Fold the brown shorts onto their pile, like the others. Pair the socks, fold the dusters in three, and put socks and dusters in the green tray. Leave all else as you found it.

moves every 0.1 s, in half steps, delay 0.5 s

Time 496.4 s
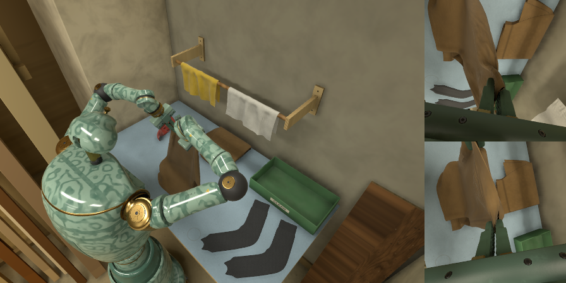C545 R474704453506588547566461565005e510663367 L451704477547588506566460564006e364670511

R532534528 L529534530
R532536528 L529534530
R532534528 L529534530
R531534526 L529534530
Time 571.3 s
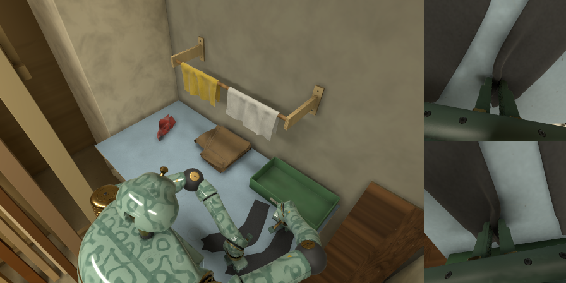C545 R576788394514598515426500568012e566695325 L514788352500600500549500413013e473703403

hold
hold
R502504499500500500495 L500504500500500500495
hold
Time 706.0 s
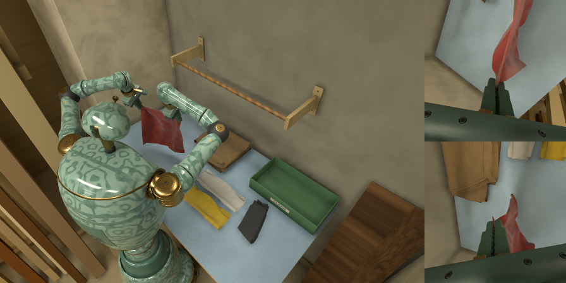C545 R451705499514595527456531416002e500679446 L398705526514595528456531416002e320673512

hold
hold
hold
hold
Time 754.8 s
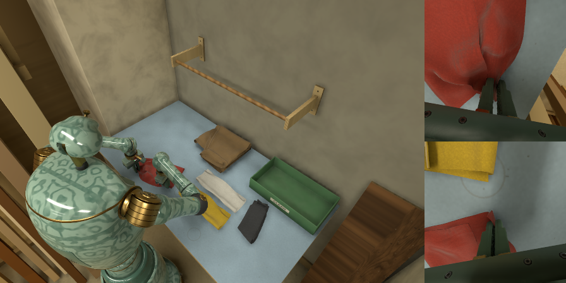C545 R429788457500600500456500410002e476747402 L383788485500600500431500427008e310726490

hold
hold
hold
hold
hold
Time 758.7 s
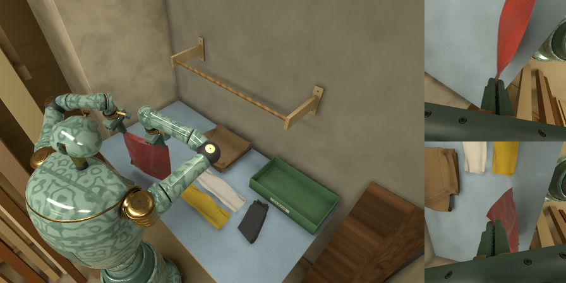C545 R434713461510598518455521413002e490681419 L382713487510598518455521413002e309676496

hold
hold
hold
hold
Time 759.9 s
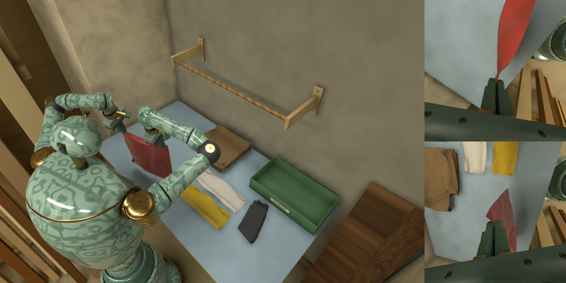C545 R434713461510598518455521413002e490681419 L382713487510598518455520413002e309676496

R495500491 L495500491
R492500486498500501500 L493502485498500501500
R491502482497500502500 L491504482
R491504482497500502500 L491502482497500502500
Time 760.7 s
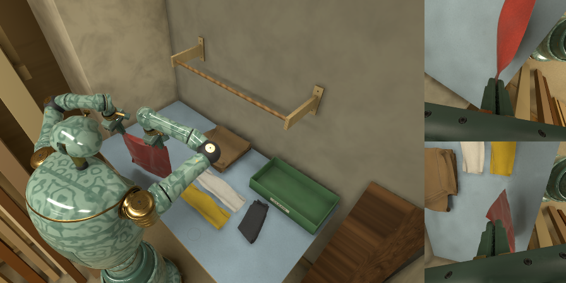C545 R432713459509598517455520413002e490680419 L381714485509598518455520413002e308676496

R491504482496500501500 L491504482498500501500
R491504482 L491502482497500502500
R491502482497500502500 L491502482
R492502486 L493502485497500500500
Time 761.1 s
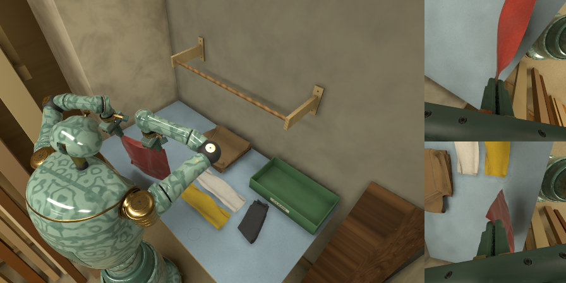C545 R431714455508598516455518413002e491680419 L379714481508599515455517413002e307675495

R494500489 L496500488
R497500492 L498500494498500501500
hold
hold
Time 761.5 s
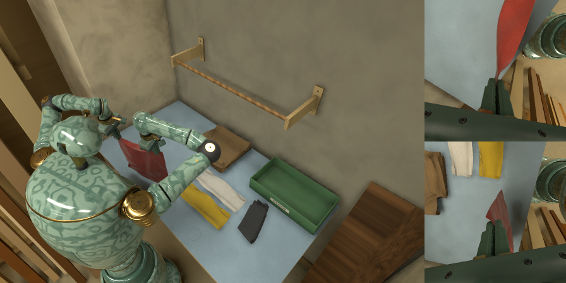C545 R429715451507599513454515412002e491679418 L377715478507599513455515412002e306674495

hold
hold
hold
hold
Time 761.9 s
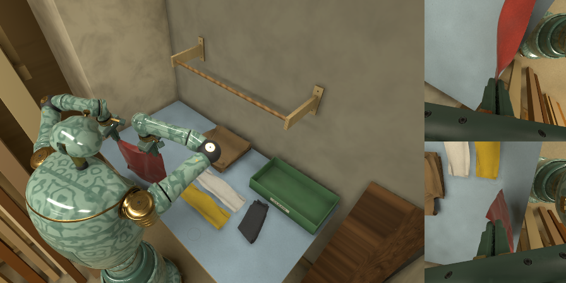C545 R428715449506599513455514412002e491678418 L376716476506599512454514412002e306674495

R503506508 L503506508502500499500
R508514517502500499500 L507514515
R514522527503500498500e502536506 L513522526502500499500
R518526532503500498500 L516526533506500498500
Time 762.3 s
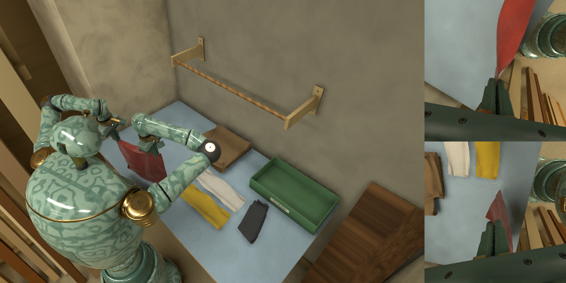C545 R428715449506599513454514412002e491678418 L376716476506599512454514412002e306674495

R520528535505500496500 L519526536508500497500
R520526535508500497500 L519526536508500497500
R520526535509500495500 L519526536508500497500
R522526537509500495500 L519526536509500495500e509536505
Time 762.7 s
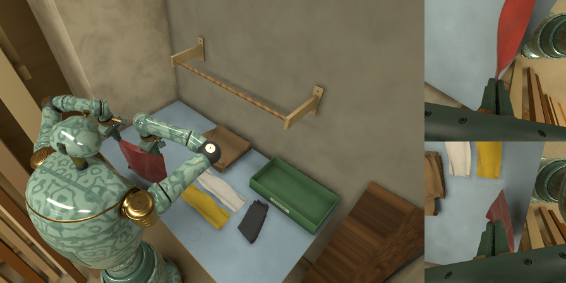C545 R429718453507599513455515412002e491682419 L378718479507599513454515412002e307677495

R522528537509500495500 L519526536509500495500
R519530536509500495500 L517528535508500497500
R519530533506500495500e494546502 L517528535508498497500
R518528532506500495500 L519530533508498497500
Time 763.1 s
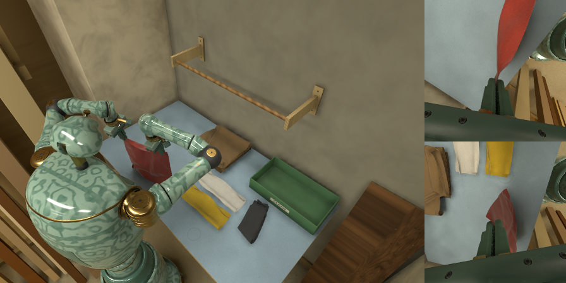C545 R433723459508598517455519413002e491688419 L381723486509598517455519413002e308681496

R519528533509500495500 L517530535509500495500
R519530533509500495500 L516530533509502495500
R518532532508500497500 L516530533506500495500
R518532532509500495500 L518530532508500497500
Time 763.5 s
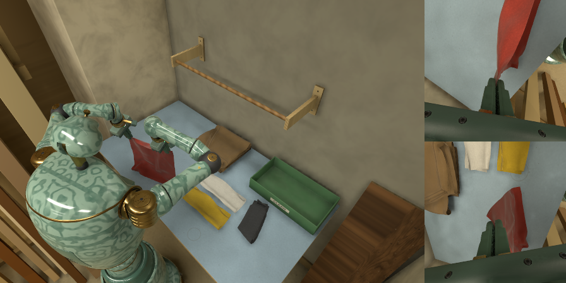C545 R438730468512597523456525414002e491699420 L386730495512597523456526414002e310690498

R519532533509500495500e483554495 L518530532509500495500
R518530532509500495500 L518530532509500495500
R518532532506500495500 L516532533508500497500
R518532532506500495500 L516532533508500497500
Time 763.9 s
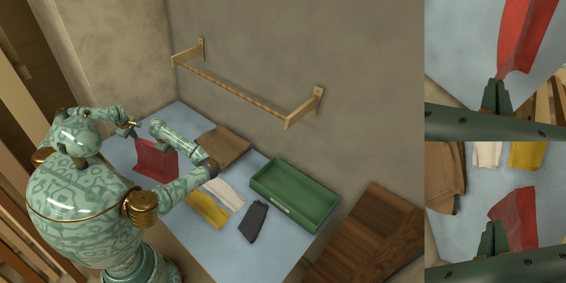C545 R441737476514595528456531416002e489708419 L390737502515595528456531416002e311697498

R518532532509500495500 L517532530509500495500
R517532530509500495500 L515532532509500495500
R515532529509500495500 L514532530509500495500
R515534529509500495500e483536491 L515534529506500495500
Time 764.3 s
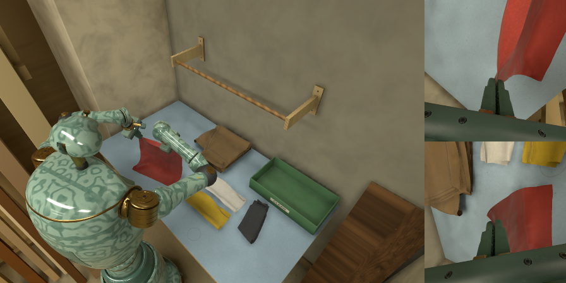C545 R445743482517593532457536417002e486716419 L393743509517593533457537417002e312702497

R514536527508500497500e485534491 L516536526506500495500e507534492
R516536526508500497500 L513536526508500497500
R514538524508498497500 L512538524508500497500
R512538521508498497500 L512538521506500498500
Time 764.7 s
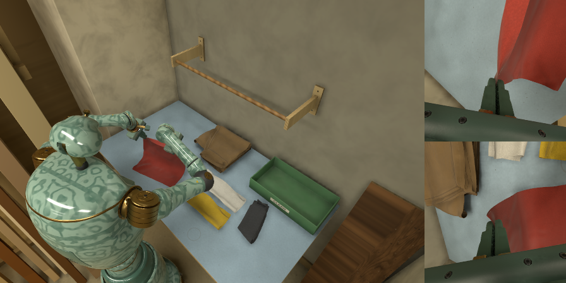C545 R449750489519591537458542419002e483724417 L397750516519591538458542419002e314708497

R509530518 L509530518506500498500
R507522512503500498500 L506522513
R502510506 L502512506
hold
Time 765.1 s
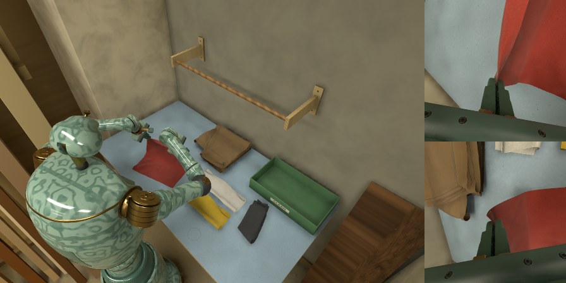C545 R452758496522588542459547422002e480731416 L400758522522588542460547422002e316715495

hold
hold
hold
R499508498 L500506500502500499500
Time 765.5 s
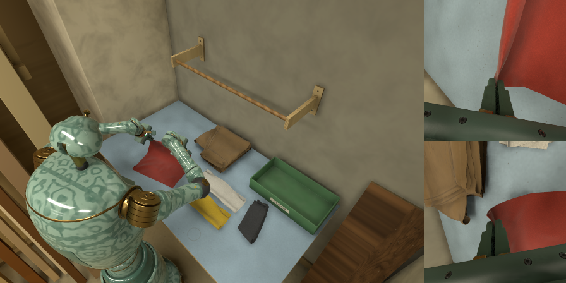C545 R454764499523587544461550423002e479734415 L402764526523587544460550423002e317719494

R499518498503500500500 L500516500
R502528499504500499500 L499528498503500498500
R502532499505500496500 L499532498505502496500
R499534496505500496500 L498534497506502498500
R495532494506500498500 L495532494506500498500
R493532488506500498500 L493530488
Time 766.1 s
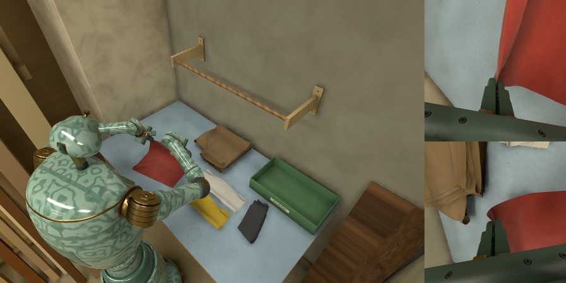C545 R453765499523587544460550423002e479734414 L402766526523586545460550423002e317720494

R491530482 L491528482503500498500
R487528477503500498500 L488528476505500496500
R487526474505500496500 L486528476506500498500
R486524473 L486524473
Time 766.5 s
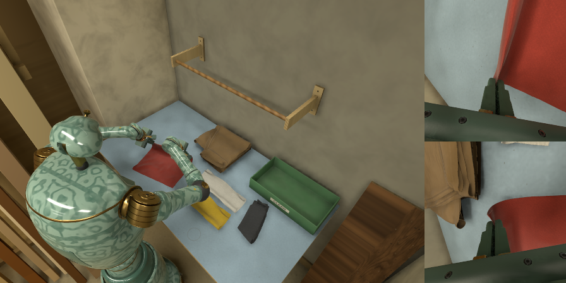C545 R453772499525585547461553425002e478738411 L402773526525585547461553425002e316724492

R486522473 L486522473502500499500
R486522473 L486522473
R484520474 L486520473
R487514477 L487514477
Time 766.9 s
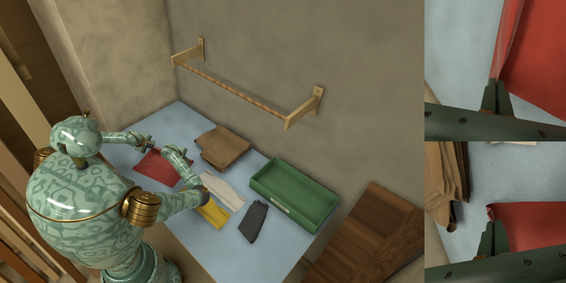C545 R452778496526583549462556426002e478741408 L400778522526583549462556426002e313727490

R491510482 L491510482
hold
hold
hold
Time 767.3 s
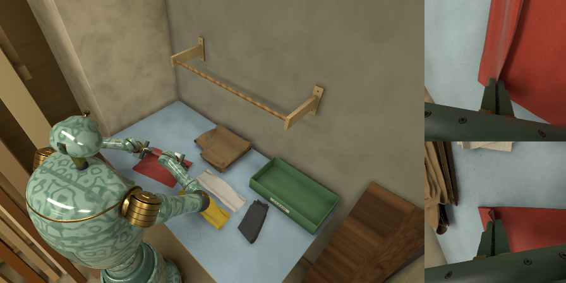C545 R449784490526582551462557427002e478745403 L397784516527582551462558427002e310730487

hold
R495490491492500503521 L495490491492500503520
R492480483486500508534 L492480483486500508533
R489474480485500510500 L491474482485500510500
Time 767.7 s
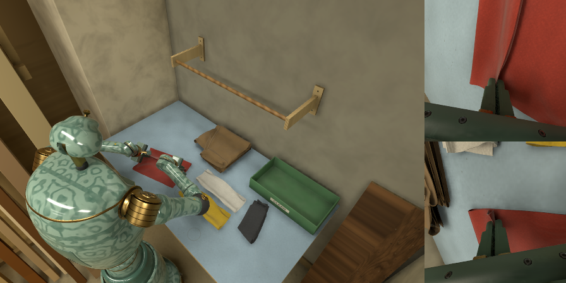C545 R447786487526582551462557427002e478746402 L395786513527582551462558427002e309731486

R489476480486500508505 L491474482483500508505
R488480482485500507500 L489478480485500507500
R487482480485500507500 L488482479488500507500
R487482477488500507500 L486484476488500507500
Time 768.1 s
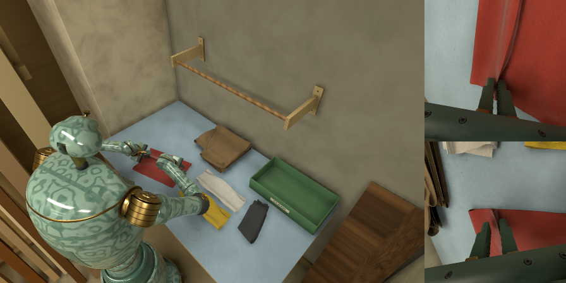C545 R446784485525584548461554425032e478746402 L395785512525584548461554425023e309731487

R486484473488500507500 L486486476488498507503
R485488471488500507500 L485488471488500507500
R483492472487500506503 L485492471487500506500
R489496483 L491494482491500505500
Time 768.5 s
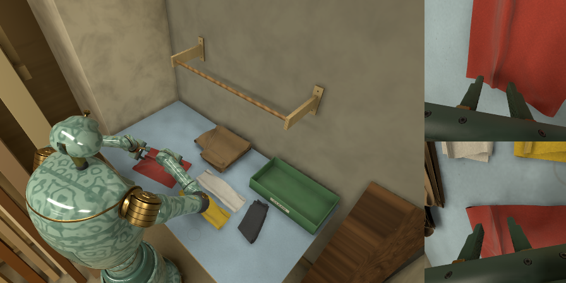C545 R444780481520590538459543420041e478745404 L393780508520590538458543420040e309727489

R495498494 L497498492
hold
hold
hold
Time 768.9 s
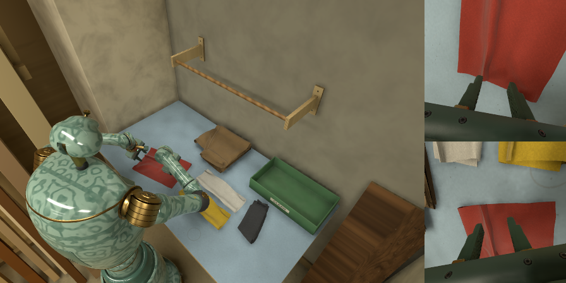C545 R441777475515595529457532416044e478744405 L389777502515595529456533416043e308724490

hold
R493500488495500504500 L493500488494500502500
R486502476489500506500 L486502476489500506500
R480504465483500508500 L480504465483500508500
R476506460480502511500 L478506459480500511503
R477510462479502512500 L479508461479500512500
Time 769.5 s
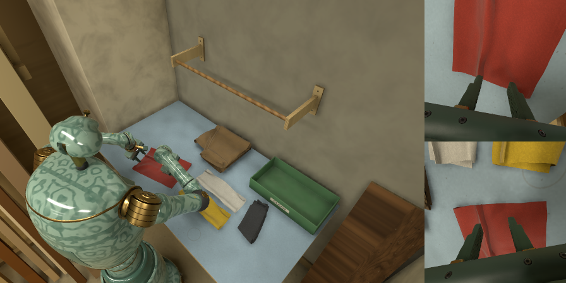C545 R440777474514595528457531415044e478744405 L389777501514595527456531416043e308724490

R480514465479500512500 L483512465480500511500
R483520470480500511500 L486520473482500509500
R484526474485500510500 L488528479483500508500
R488528482489500506500 L493528488489500506500
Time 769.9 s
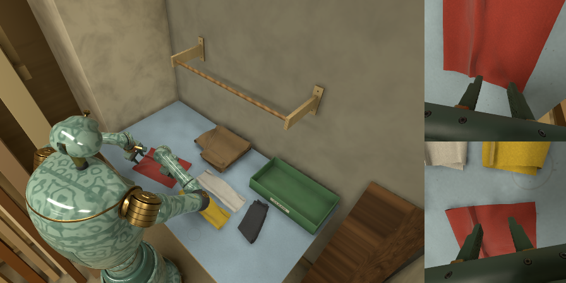C545 R438777470511597521456524413044e478743405 L386777496511597521455523414043e308723490

R493522488492500503500 L497522492492500503500
R495512494 L499512496
R498504497 L499504498
hold
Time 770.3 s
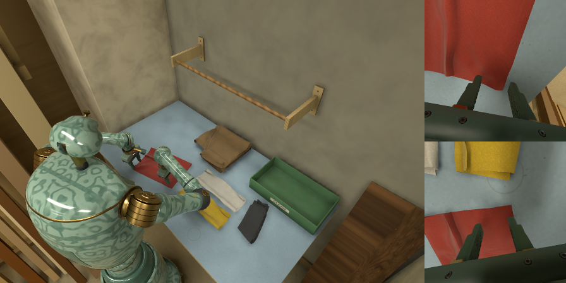C545 R434780462503600506454507411044e479743406 L382780489503600506454507412046e308723491

hold
hold
hold
R499506498 L500506500
